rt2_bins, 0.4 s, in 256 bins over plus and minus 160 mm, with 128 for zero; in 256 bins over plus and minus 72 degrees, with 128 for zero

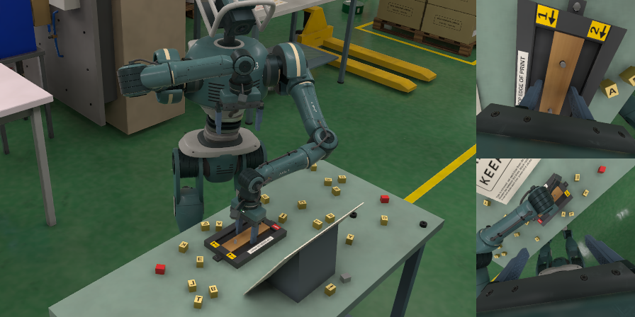R 349 -51 369, 0 0 -100, 0 -100 0, 110. L 436 -30 27, 0 0 -100, -87 -50 0, 52. Base. Camera 1758 -499 1163, -81 26 -52, 27 96 6

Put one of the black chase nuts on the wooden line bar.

0 128 128 128 128 128 128 0 129 143 153 127 128 128 172 128 128 128
